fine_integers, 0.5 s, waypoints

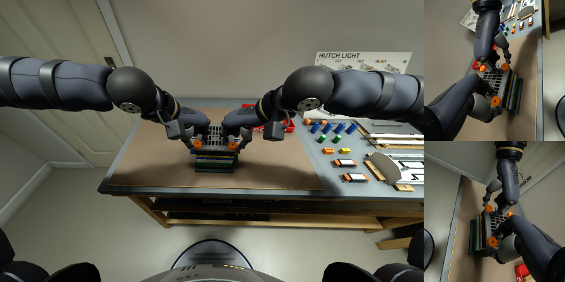R 398 -63 152, 1 0 -100, 52 86 1, 10, tips 14 29 124, 16 64 125, 6 44 64, -10 41 57, -21 40 52. L 401 41 152, 0 1 -100, -62 78 1, 10, tips 16 -29 124, 15 -64 125, 7 -45 63, -10 -42 57, -22 -41 51. Base. Head 0 48. Camera 128 0 466, 67 0 -74, 0 -100 0
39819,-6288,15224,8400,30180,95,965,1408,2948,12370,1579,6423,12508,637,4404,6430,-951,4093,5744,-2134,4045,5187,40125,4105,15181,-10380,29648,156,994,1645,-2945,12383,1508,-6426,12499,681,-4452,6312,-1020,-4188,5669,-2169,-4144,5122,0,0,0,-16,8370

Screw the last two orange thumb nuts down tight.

39800,-6171,15209,20360,23918,-16,0,1719,3934,12137,1636,5437,12197,637,4504,6286,-1040,4280,5575,-2114,4090,5124,40295,4087,15187,3234,31295,67,0,1474,-3905,12113,1649,-5426,12225,680,-4546,6231,-1008,-4276,5580,-2122,-4111,5136,-3,1,-2,-26,8369
